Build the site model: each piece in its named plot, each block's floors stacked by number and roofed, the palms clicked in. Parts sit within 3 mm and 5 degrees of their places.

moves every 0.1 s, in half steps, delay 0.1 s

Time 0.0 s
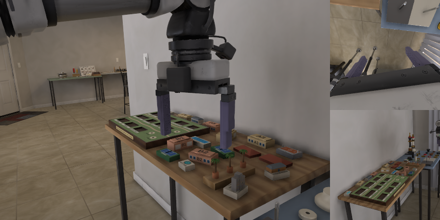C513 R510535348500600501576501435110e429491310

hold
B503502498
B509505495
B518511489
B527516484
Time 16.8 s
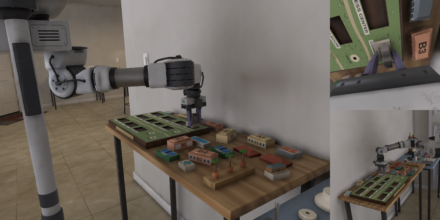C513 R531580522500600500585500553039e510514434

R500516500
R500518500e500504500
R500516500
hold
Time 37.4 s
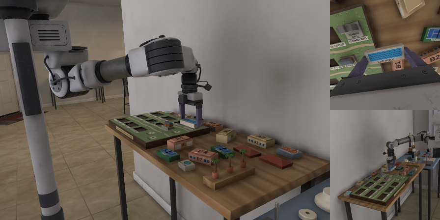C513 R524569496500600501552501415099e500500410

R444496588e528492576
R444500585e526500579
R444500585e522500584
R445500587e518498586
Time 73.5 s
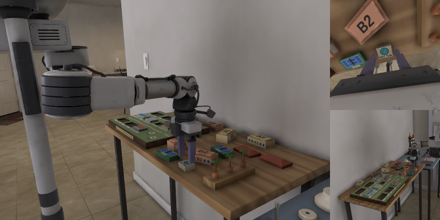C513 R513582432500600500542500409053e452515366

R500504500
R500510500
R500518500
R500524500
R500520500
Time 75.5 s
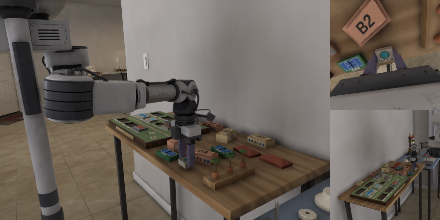C513 R513584433500600500542500409043e452517366

R486438562500498500500e540462517
R484440578
R483454587502498501500
R481468593500498503500
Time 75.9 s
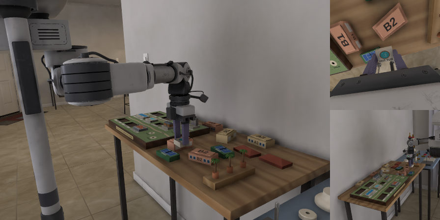C513 R510570448500600500543500410043e461510370

R480482597500498500500e577482550
R480492600500496500500
R477496600
R479498602
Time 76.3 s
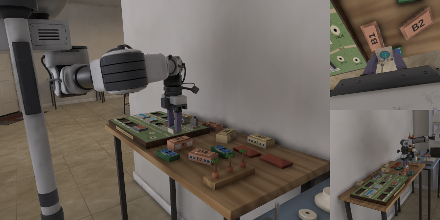C513 R505567469499600500545500411043e478507381

R480500600501498498500e573494577
R480502600501496498500e570494587
R480500600e565496591
R480500600502498501500e557492597
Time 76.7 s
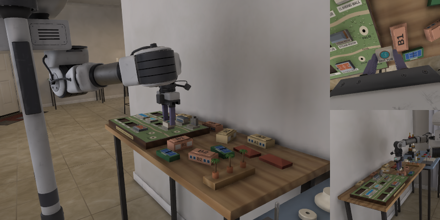C513 R501567492500600500547500412043e494506399

R477500600
R477500600500498500500
R480500600501496498500
R480500600e528496603
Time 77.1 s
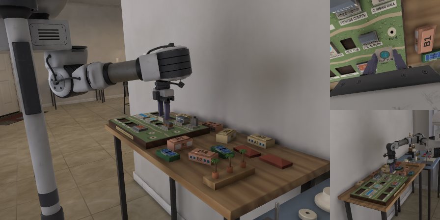C513 R496567514499600500548500412043e506505421

R480502597500498500500
R482506594500498500500
R484516585
R485526571503498500500e503512572
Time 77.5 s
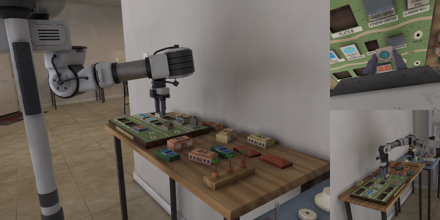C513 R491568535499600499550500413043e511506444

R488536546
R495540524
R498532509
R500518503500498500500
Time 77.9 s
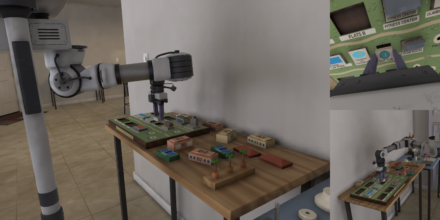C513 R489576544499600500550500414043e511509456

R500508500
R500502500500500500500
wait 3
R500502500
R500506500
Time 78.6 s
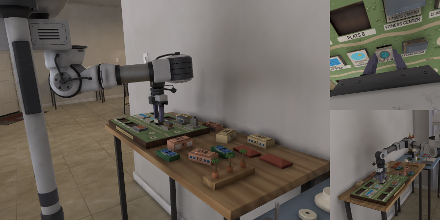C513 R489577544499600500551500414043e511511456

R500510500
R500512500
R500514500
R501514498
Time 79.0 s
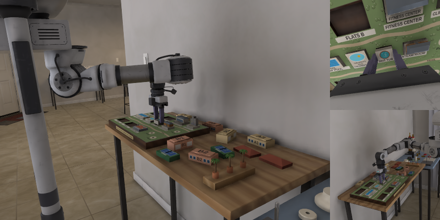C513 R489579544499600500551500414043e511512456

R501512498
R500510500
R500506500
R500504500
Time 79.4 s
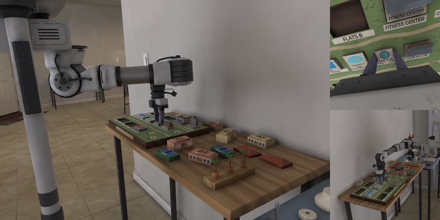C513 R489582544499600500551500414043e511514456

hold
hold
R500504500502500501510
hold
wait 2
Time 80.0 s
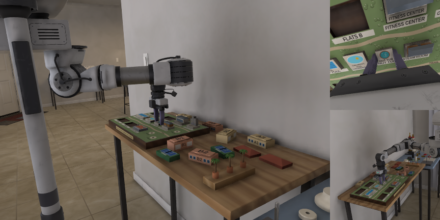C513 R489582544499600501551501414043e511514456

hold
R500502500500500500500
R500496500
R500484500e499482502
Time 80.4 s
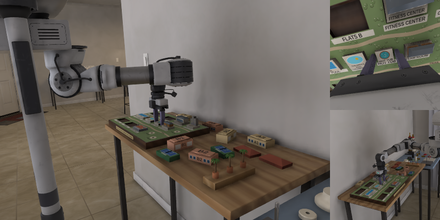C513 R489582544499600501551501414053e511514456

R500466500e500478497
R500448497e499476494
R506448489e499472484
R516466475500502500500
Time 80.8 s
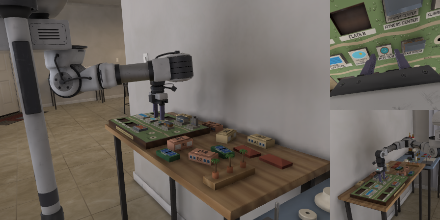C513 R489575544499600501551501414053e511510455

R532482454500504500500
R545494434500504500500
R554500421500504500500e492498414
R559500414500504500500e486496412
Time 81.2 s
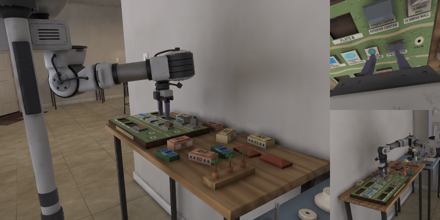C513 R497570532499600501549501413053e511508444

R559500411499506502500e481498408
R559500411500506500500e476498415
R557500413498506499500
R557500413
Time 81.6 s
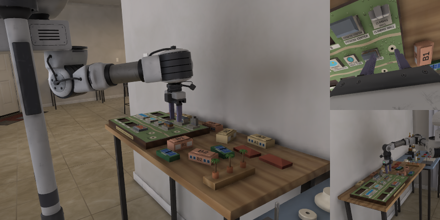C513 R510570513499600501545501411053e507507424

R559500411500504500540
R559500411500506500500e466500432
R559502411498506499500e465494439
R560504413498506499500e466500445
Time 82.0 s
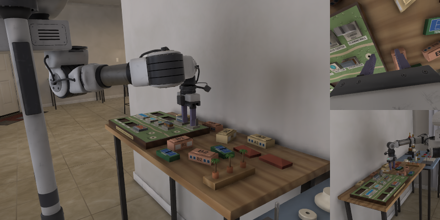C513 R523570493499600501542501409061e500508407

R559512414500506500500e467506450
R557520413
R557526413500504500500
R557532413498506499500e477518470
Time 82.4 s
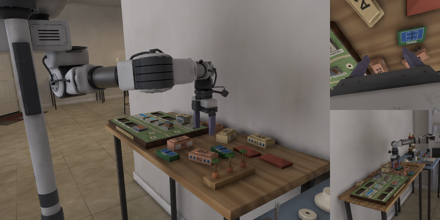C513 R535573477499600501539501408093e493509396

R552534424498506499500e483512480
R541528438
R528518459500502500500
R514508481
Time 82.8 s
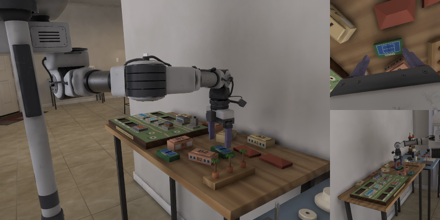C513 R547580459499600501535501406093e488513390

R505504494
R501502498
hold
hold
R500504500
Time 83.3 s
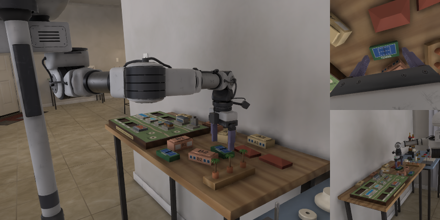C513 R548581457499600501535501406093e488514390

R500510500
R500520500
R500528500
R500524500
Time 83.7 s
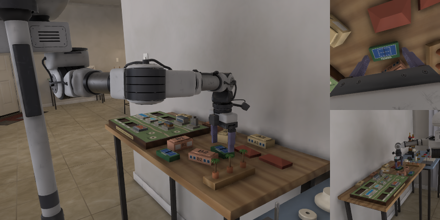C513 R548582457500600501535501406093e488516390

R500514500
R500506500
hold
hold
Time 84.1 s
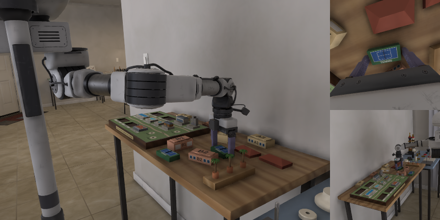C513 R548587457500600501535501406093e488518390

R500500500500500500481
hold
hold
hold
hold
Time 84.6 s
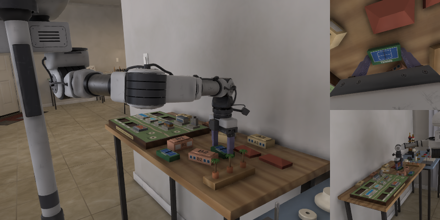C513 R548587457500600501535501406083e488518390

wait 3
R499490502
R495478506
R482458517
R467442530e502462504
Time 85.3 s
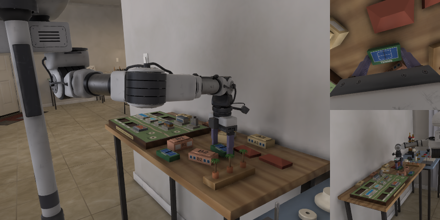C513 R548585458500600501535501406083e488517390

R454438545500498500500
R443444557500496500500
R435460564499496502500
R429476569499496502500e516482519
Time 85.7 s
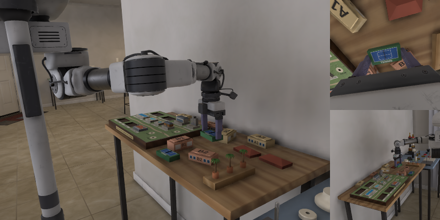C513 R538572467500600501536501407083e488510391

R427490571502496501500e520484527
R426496572502496501500
R426498572500496500500
R428500573500496500500e530496543
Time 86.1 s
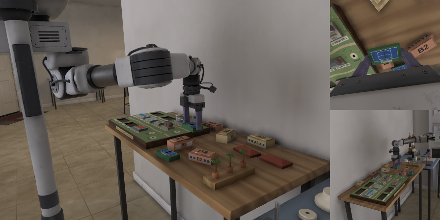C513 R522569482500600500539501408083e493507397

R428500573502496501500e532492551
R426500572502496501500e533492557
R426500572500496500500
R426500572500496500500
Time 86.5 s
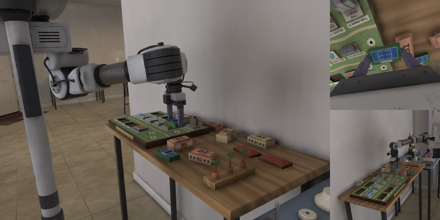C513 R506569498500600500542501409083e500505408

R426500572502496501500
R426500572502496501500e529496584
R426500572500496500500e526490592
R426500572500496500500e521492598
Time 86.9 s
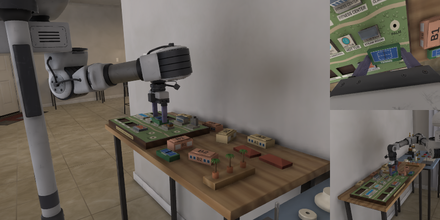C513 R489569514499600500544501410083e507505425

R428500573502496501500e516498599
R428498573502496501500e509500604
R426500572500496500500e504496605
R427502571500496500500e498498603
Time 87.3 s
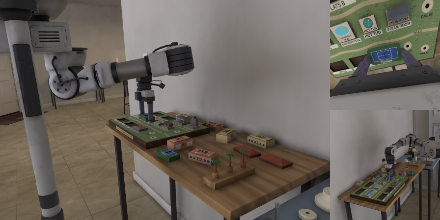C513 R473569530499600500547500412083e510503447

R433510567502496501500e491508598
R439518559502496501500e488508586
R454528545e489512564
R470534530500498500500
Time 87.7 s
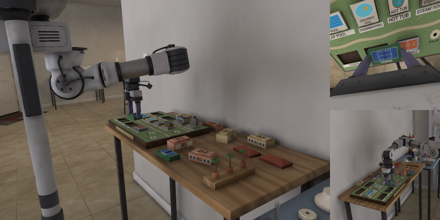C513 R458571544499600500550500413083e509504469

R485528514
R496518505
R500508500
R500502500
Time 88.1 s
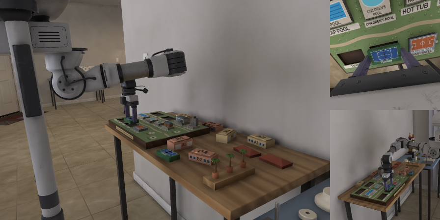C513 R454577548499600500550500414083e507507476

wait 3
R500502500
R500504500
R500508500502500501500
R500512500
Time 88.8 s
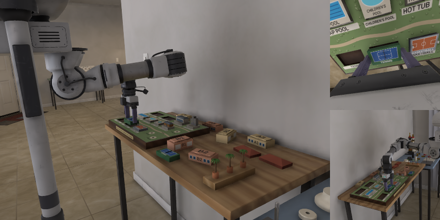C513 R454578548499600500550500414083e507508476

R500516500
R500516500
R500512500
R499510502
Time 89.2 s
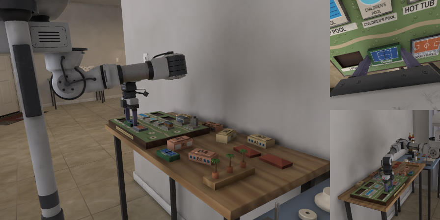C513 R454581548499600501550501414083e508510476

hold
hold
hold
R500504500500500500510
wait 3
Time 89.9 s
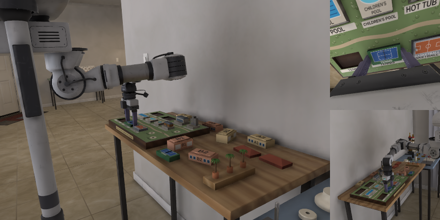C513 R454582549499600500550501414083e507510476

hold
hold
R500496500
R500484500
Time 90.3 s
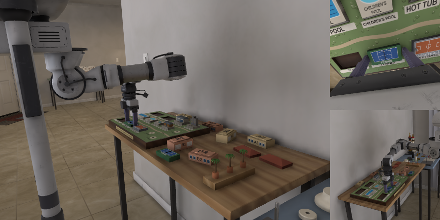C513 R453582549499600500550501414093e507510477

R501468498
R501454498e499474494
R504458488e501474486
R512474474e506482469
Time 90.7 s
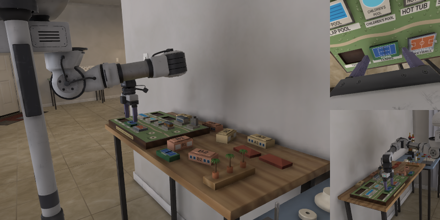C513 R454575548499600501550501414093e507507475

R523490452500498500500e511494446
R534496431e514496418
R541500416e513498395
R544500408499498502500e506498385
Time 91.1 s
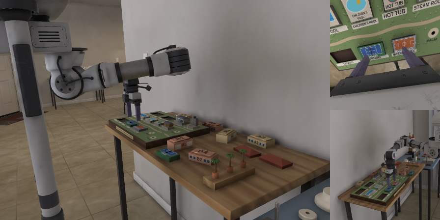C513 R460572536499600501551501414093e510505463

R543500405e498498379
R543500405500498500500e488498376
R545500406e478500376
R545500406498498499500e468498379
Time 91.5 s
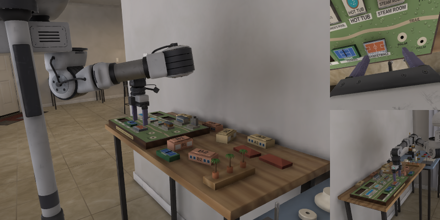C513 R469572515499600501552502415093e509504437

R545502406e458500379
R545502406e447502383
R545500406498498499500e439504382
R545500406e429504387
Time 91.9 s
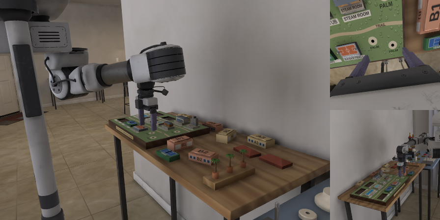C513 R480573495499600501553501415093e500505409

R545506406e423504400
R545512406499498502500e418510409
R545520406e417514421
R544526408498498499500e419510432
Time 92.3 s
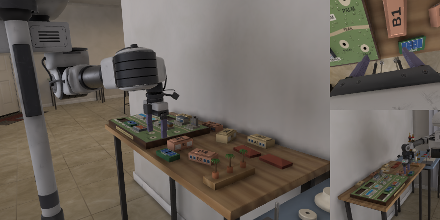C513 R490574474499600501555502416093e483507386

R538528419e427510443
R531526436e446510462
R522520457
R511510478
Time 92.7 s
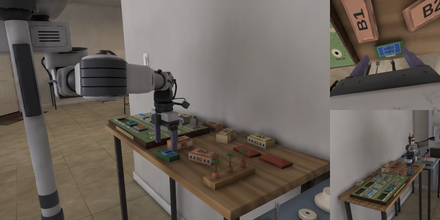C513 R498580458499600501555501417093e468509374

R503504492
hold
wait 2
R500504500
R500510500
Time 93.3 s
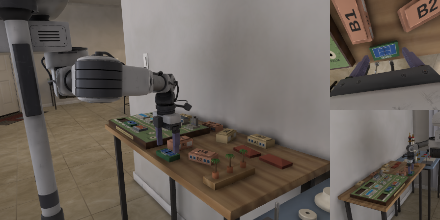C513 R499581456500600500555500417093e466510373

R500520500
R500528500
R500524500
R500514500
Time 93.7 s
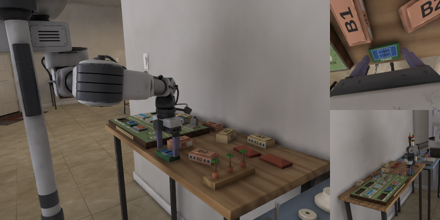C513 R498585456500600500555500417093e466512373

R499506502
hold
hold
R500500500500498500481
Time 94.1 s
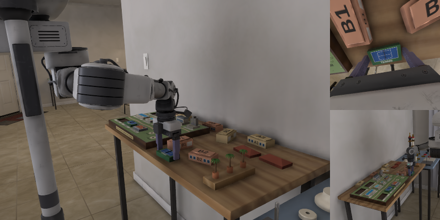C513 R498587456500600500555500417093e466513373

hold
hold
hold
hold
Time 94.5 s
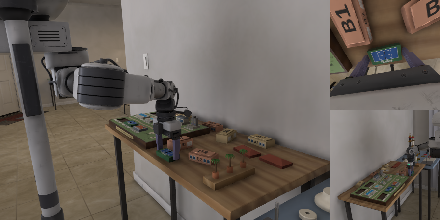C513 R498587456500600500556500417093e466513373

hold
hold
hold
R500492500
R498480506
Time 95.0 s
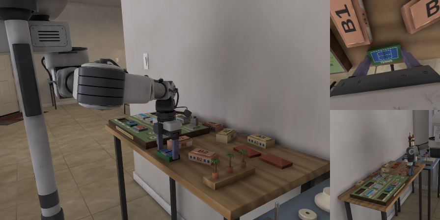C513 R498587456500600500556500417083e466513373

R490460520
R482444537500502500500e524470515
R471444556e543466532
R463452572e561472545
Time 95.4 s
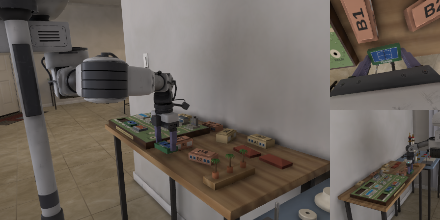C513 R496579460500600500555500417083e469509375

R459466584e576484562
R457482588e581488573
R457494588502502501500e578490583
R456498589
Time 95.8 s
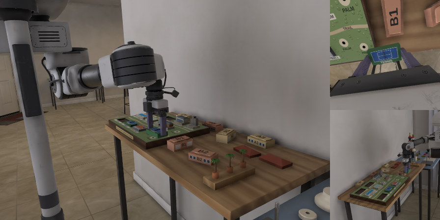C513 R488571478500600500555500416083e485505388

R456500589
R456500589500502500500
R456500589e558492616
R456500589e548494616
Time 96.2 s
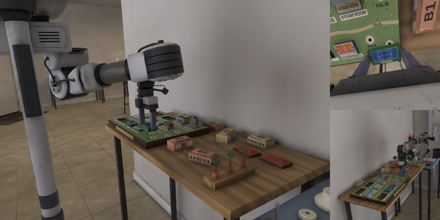C513 R478571497499600500554500416083e501504410

R456500589e538496616
R456500589502502501500e527498618
R456500589e518498616
R456500589
